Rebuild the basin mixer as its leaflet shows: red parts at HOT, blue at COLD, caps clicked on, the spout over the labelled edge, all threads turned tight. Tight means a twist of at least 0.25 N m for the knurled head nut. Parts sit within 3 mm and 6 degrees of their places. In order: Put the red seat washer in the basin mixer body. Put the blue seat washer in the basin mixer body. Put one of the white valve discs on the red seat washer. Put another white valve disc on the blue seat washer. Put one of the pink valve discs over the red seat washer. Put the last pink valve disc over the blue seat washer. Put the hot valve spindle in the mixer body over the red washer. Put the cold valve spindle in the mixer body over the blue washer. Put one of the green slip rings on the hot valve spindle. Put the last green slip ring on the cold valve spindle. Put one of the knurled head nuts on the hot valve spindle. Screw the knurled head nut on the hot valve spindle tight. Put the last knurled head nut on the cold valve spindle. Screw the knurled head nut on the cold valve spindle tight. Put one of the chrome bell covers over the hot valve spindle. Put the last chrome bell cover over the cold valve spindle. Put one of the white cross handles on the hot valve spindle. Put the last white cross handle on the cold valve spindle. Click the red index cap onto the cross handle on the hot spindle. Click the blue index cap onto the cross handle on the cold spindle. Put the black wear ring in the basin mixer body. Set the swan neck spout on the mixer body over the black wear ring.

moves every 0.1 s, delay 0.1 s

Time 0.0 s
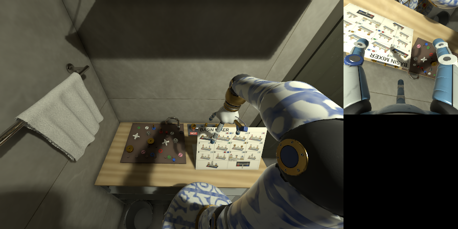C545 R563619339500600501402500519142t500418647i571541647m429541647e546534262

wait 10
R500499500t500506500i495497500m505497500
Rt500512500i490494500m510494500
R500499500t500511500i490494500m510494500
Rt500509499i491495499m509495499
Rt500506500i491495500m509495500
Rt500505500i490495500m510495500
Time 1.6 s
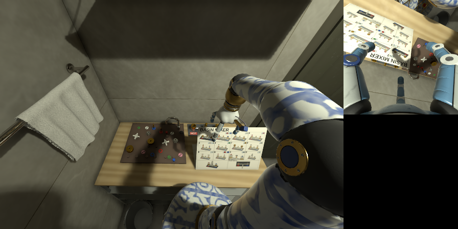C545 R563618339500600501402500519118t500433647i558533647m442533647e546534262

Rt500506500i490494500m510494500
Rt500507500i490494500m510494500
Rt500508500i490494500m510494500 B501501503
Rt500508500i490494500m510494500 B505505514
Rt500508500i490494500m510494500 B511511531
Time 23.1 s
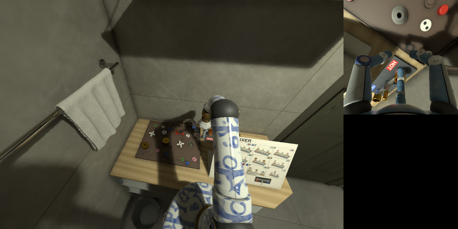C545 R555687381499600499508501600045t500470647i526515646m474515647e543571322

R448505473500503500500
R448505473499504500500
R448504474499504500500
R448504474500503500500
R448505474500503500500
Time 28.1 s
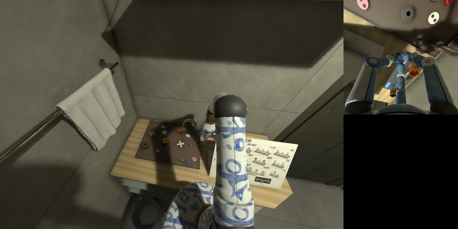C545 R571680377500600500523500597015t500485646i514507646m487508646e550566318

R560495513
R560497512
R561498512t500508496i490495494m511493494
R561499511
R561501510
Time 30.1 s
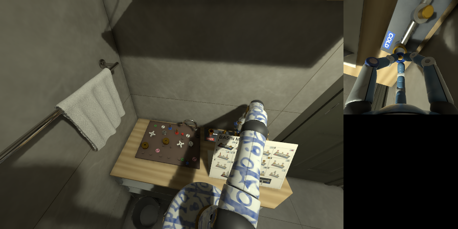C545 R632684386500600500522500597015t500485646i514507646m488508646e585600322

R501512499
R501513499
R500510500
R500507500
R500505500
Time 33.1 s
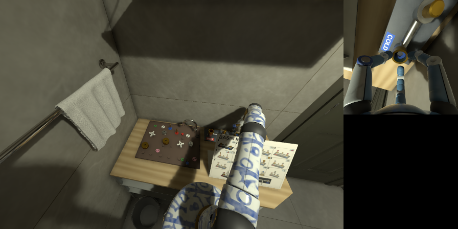C545 R632688386500600500522500597048t500465647i527516646m473515647e586603323

R485478498500501500500t500485500i516509500m484509500
R470479496
R456481494500501500500
R445487493e463457498
R441494492499502501500
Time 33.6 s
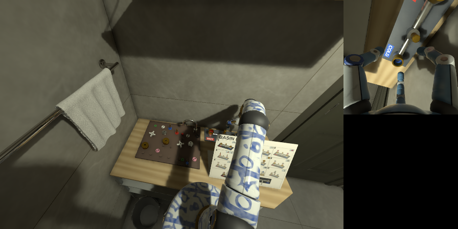C545 R618679384501600501524499597081t500451647i542524646m458524647e578586322

R441500492499503501500
R441504493499503500500
R441507494499504500500
R441509495499505501500
R442511496499507501500
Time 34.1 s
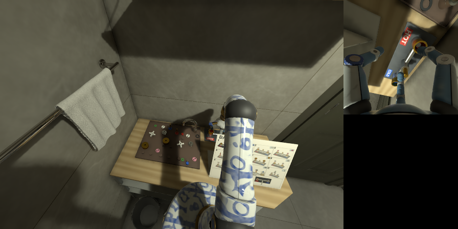C545 R583681381501600500531499595082t500451647i542524646m458524647e555571320

R442512498500508500500
R442514501500511500500
R443515504499514501500
R445517508499518501500
R448518512500521500500
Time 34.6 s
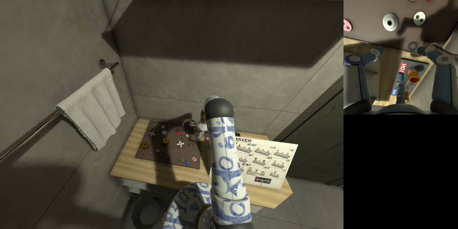C545 R555688382500600500549500587082t500451647i542524646m458524647e541571322

R460518513500519500500
R475515512501515500500
R489511507501509500500
R495507503500504501500
R499503501
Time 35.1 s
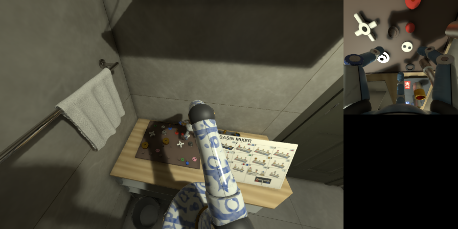C545 R540696388500600500571500571082t500451647i542524646m458524647e529581326

hold
R500500500501500500500
hold
hold
hold
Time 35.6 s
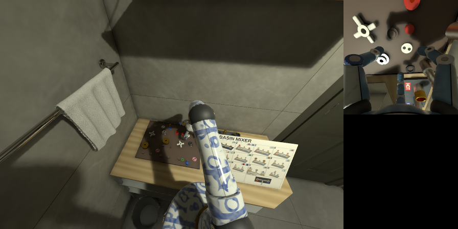C545 R540696388500600500571500570082t500451647i542524646m458524647e529581326

R502507499
R503515498
R502516498
R501512498
R501508499
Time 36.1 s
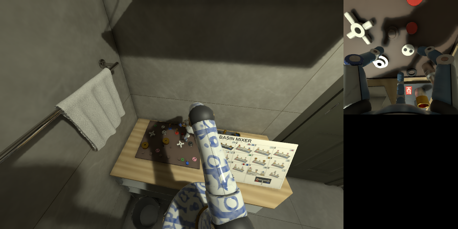C545 R541702387500600500571500570082t500451647i542524646m458524647e530584327

R501505500
R500502499
R500501496
R499500492
R499500489499500500500
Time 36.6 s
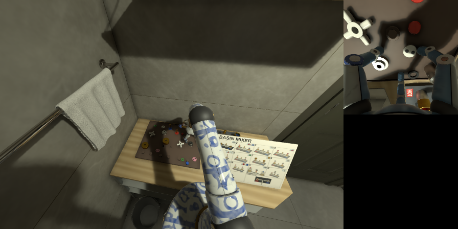C545 R541704386500600501571500571082t500451647i542524646m459525646e530585328

R499500488m498500500
R499500489m499500500
R499500491
R499499495
R498496500
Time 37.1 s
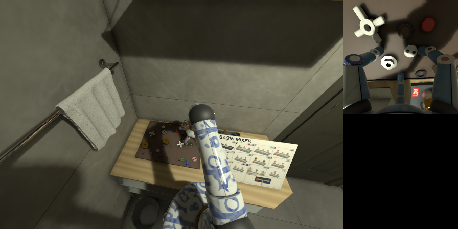C545 R540703380500600500571500571083t500450647i543525646m457525646e529581326

R496491506
R493487511
R492485513e492501499
R494487512
R496491508
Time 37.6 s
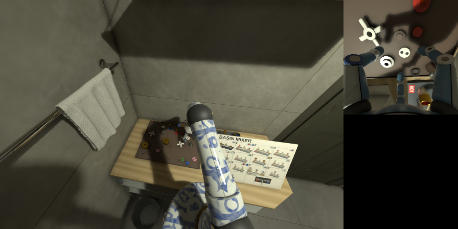C545 R538698385500600500571500571083t500450647i543525646m457524647e527581325

R499495504
hold
hold
hold
hold
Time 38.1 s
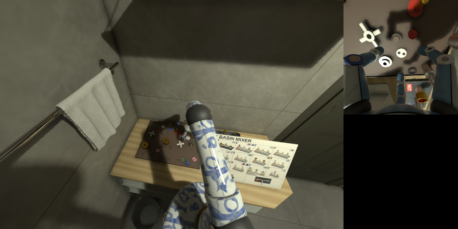C545 R537696387500600500571500570083t500450647i543525646m457524647e526581325

R500501501500497500500t500505500i496497500m504498500
R500502502500495500500
R500503502501495500500t500505500i496498500m504498500
R500502501501496500500t500505500i496498500m504498500
R500502500t500505500i496498500m504498500
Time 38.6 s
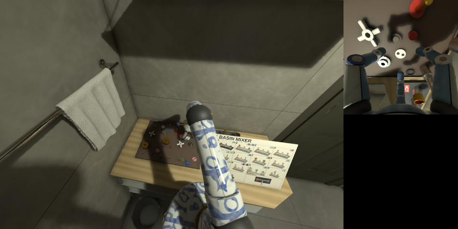C545 R537697387500600500566500575072t500456647i538522646m462522647e527582326

R500502500t500505500i496498500m504497500
R499502500t500505500i496498500m504497500
R499502500t500505500i496498500m504497500
R500502500t500505500i496498500m504498500
R500502500t500505500i496498500m505498500
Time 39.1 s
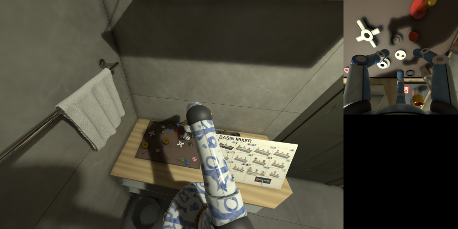C545 R537698387500600500566500575058t500465647i533519646m467518647e527583326

R500502500t500505500i496498500m505498500
R500503500t500505500i496498500m504498500
R500506500t500505500i496498500m504497500
R500509500t500505500i496498500m504497500
R500509500t500505500i496498500m504497500
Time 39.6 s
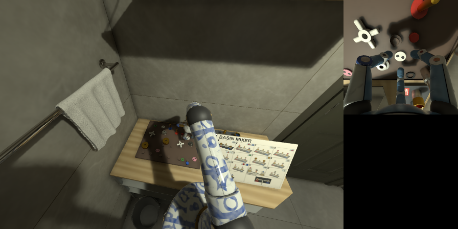C545 R537701387500600500566500575044t500473647i527516646m474515647e527584327

R501507500t500505500i496498500m504498500
R501504500t500505500i496497500m504498500
R500503500t500505500i496497500m504498500
Rt500505500i496497500m504498500
Rt500500499i496498500m504498500
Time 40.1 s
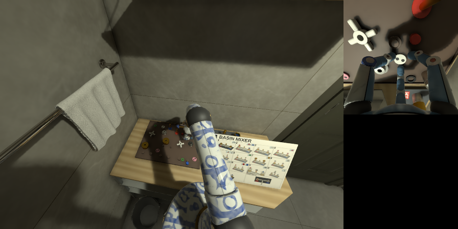C545 R537704388500600500566500575031t500479647i522513646m479512647e527586328

Rt500499500i496498500m505497500
Ri496498500m505497500
Ri496498500
Ri496498500
Rt500503499i497498499m505497498
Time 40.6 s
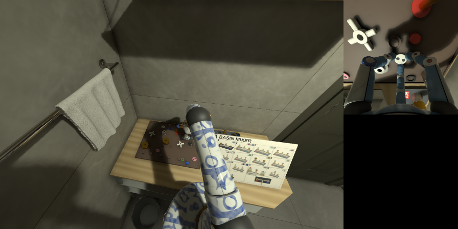C545 R537703388500600501566499575025t500479647i517510647m482510648e527586328

Rt500506498i493496497m509495496
R500500499
R500494499
R501487499500498500500i494497497
R507483499500488500500t500503499i495497498m506497498
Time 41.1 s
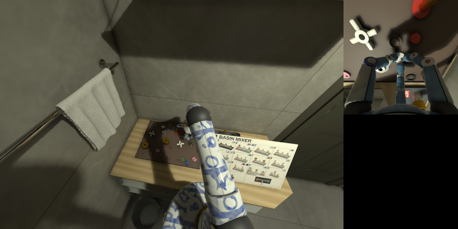C545 R537702387500600500565500576013t500484645i512507645m489506645e527585327

R516481499500477500500t500504499i496498498m504498498
R525483500500466500500t500498502i503502503m497502503
R519489500499473500500t500500502i501501503m499501503
Rt500501502i501500503
R501500500t500504501i497498501m503499501
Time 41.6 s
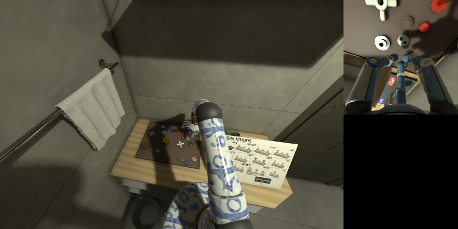C545 R545694387500600500530500595010t500485646i511507646m490506646e535579326

Rt500505500i496497500m504498500
R500500500500500500500t500506500i495497500m504497500
Rt500501500i499500500m500499500
R498498500t500492500i507504500m492504500
R497496500500501500500t500486499i512507499m488507499
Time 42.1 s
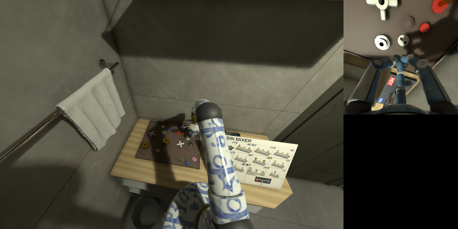C545 R545694387500600500530500595002t500490647i508504647m492504647e535579326

R492497500500502500500t500483500i515509500m484509500
R486499500500504500500t500486500i514508500m486508500
R484503501500504500500
R486506501500504500500
R490507500
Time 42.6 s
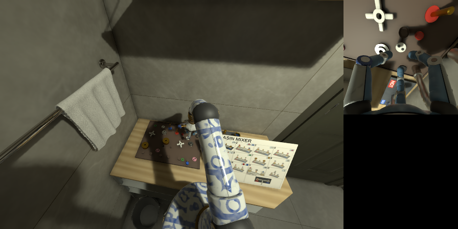C545 R538695387500600500536500593044t500470647i526515647m474515646e531580326

R494505500
hold
hold
hold
hold
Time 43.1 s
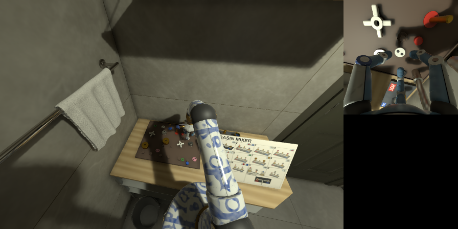C545 R537696387500600500536500593045t500470647i527515647m473515646e530581326

hold
R500508499t500504500i496498500m503499500
R499516499500501501500t500505500m504498500
R498517499t500505500i496497500
R499513499t500505500i495497500m504498500
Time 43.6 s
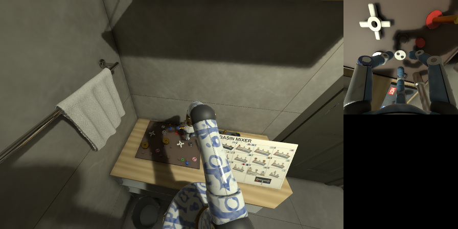C545 R537701387500600500537501593037t500474647i523513647m477514646e531584327

R499509499t500505500m504498500
R500505500t500505500i495497500m504498500
Rt500505500i495497500m504498500
Rt500500499i495497500m504498500
Rt500498500i495497500m504498500
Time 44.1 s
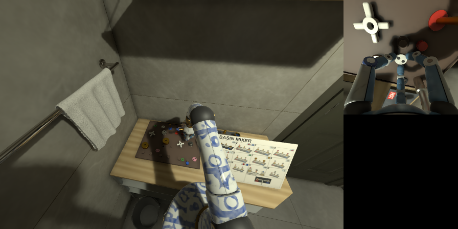C545 R536704387499600500537500593026t500481647i518510647m481511646e531585328

R500501499t500501500i498499499m500499500
Rt500507498i492496496m506496497
Ri491495496
Rt500506498m507496497
hold
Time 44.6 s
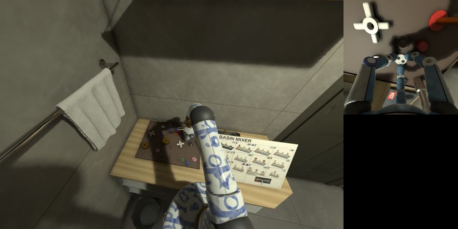C545 R536704387499600500537500593022t500482646i516509647m483510646e531585328

R501500499
R501494499500499500500
R502487500500497500500i492496496
R509483502500489500500t500503499i494497497m504498498
R518482504500479500500t500503499i496498498m504498498
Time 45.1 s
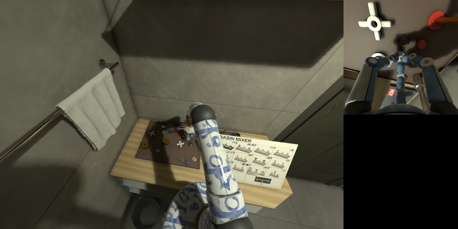C545 R537700387499600500533500594009t500487645i510505644m488506644e531583327

R529482506501467500500t500498502i504502503m497502503
R523488504500473500500t500500502i502501503m499501503
Rt500501502i501501503
Rt500503501i498499501m503499501
R500500500500500500500t500504500i497498500m504498500
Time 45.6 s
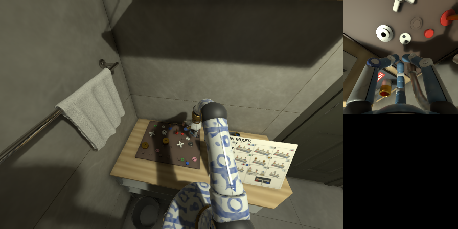C545 R546694389500600500497500600009t500488647i510506646m488507646e540579326

Rt500505500i496498500m504498500
Rt500505500i496498500m504497500
R499499500t500496500i503502500m498501500
R497497499500503500500t500489500i509505500m492504500
R494496498500508500500t500484500i513507500m487507500
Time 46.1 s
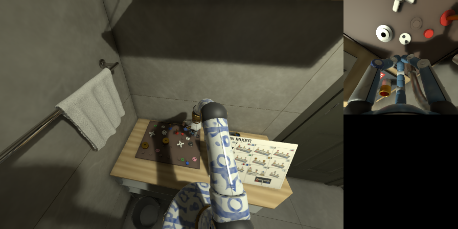C545 R546694389500600500499500600008t500488647i510506646m490506646e539579326

R487498497500516500500t500482500i516509500m485509500
R482501497500522499500i512507500m488507500
R480505497500523499500
R483508497500520500500
R490508498500513500500t500499500
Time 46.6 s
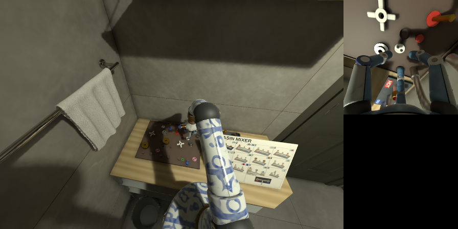C545 R537695387500600500533500594044t500470647i526515647m474515647e531579325

R496505498500506500500
R498502499
hold
hold
hold
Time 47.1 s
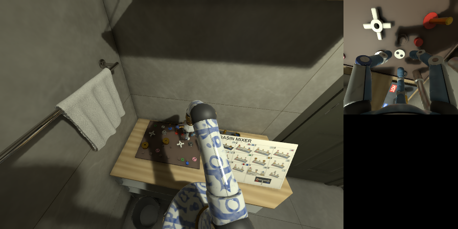C545 R536697387500600500538500592045t500469647i526515647m474515647e530580326

hold
R501508499499503500500t500505500i496497500m504497500
R501516499499505500500
R501517499500505500500t500505500i496497500m504498500
R501512499500504500500t500505500i496498500m504498500
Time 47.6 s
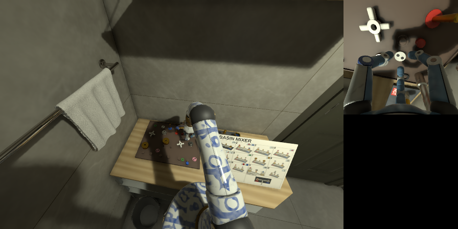C545 R536702386500600499543500590036t500474647i523513647m477513647e530584327

R501508499t500505500i496498500m504498500
R501505500t500505500i496498500m504498500
R500502500t500505500i496498500m504498500
Rt500505500i495498500m505498500
Rt500506500m505498500
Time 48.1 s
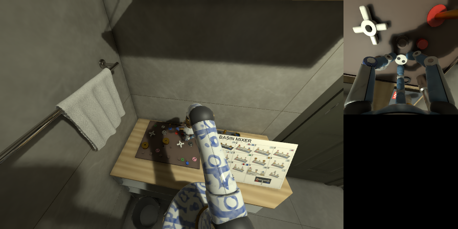C545 R537704387500600500545500589026t500481647i519511647m481511647e530585328

Rt500500499i494497500m501500500
Rt500504498i495498498m505497498
Rt500507497i491495496m509495496
Ri492496496
hold
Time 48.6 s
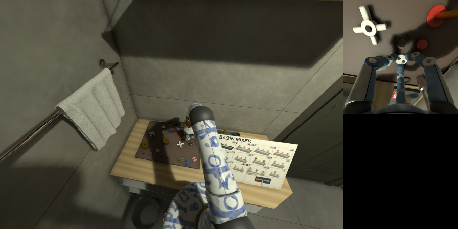C545 R536704387500600500545500589021t500484646i517510647m482510647e530585328

R500501500t500505498m508495496
R501495500500499500500
R502488500500497500500
R509483501500489500500t500503499
R519482503500478500500t500503499i496497498m504498499
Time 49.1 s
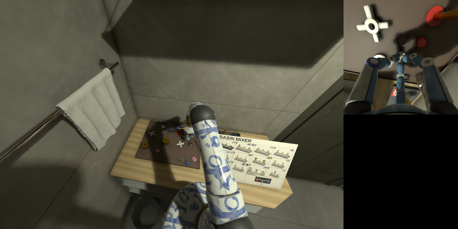C545 R537700387500600500541500591009t500488645i511507644m489506643e530583327

R530481506500464501500t500498502i503501502m496503503
R531485506500463501500t500500502i501500503m498501503
R518492504500479500500t500501502m499501503
Rt500504500i498499501m502499501
R500500500500500500500t500505500i496498500m503498500
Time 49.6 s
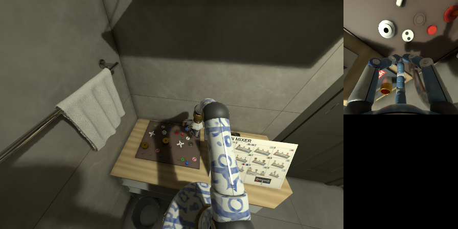C545 R548694389500600500495500600009t500490647i511506647m488507646e541579326

Rt500505500i496498500m504498500
Rt500504500i496498500m504498500
Ri495497500m504498500
R499499499500499500500t500494500i502501500m498501500
R498497497500497500500t500488499i508504499m493504499
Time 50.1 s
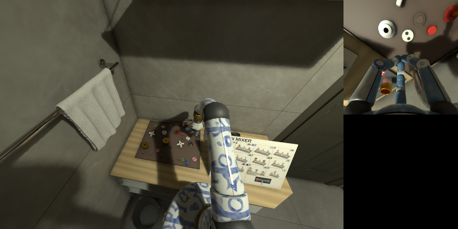C545 R549694389500600500496500600001t500494647i508505648m492505647e542579326

R494496493500493500500t500484500i512507499m488507500
R489498489500483500500t500483500i515509500m485508500
R484499488500472500500t500486500i513507500m487507500
R483502490500463500500t500492500
R484503495501457500500
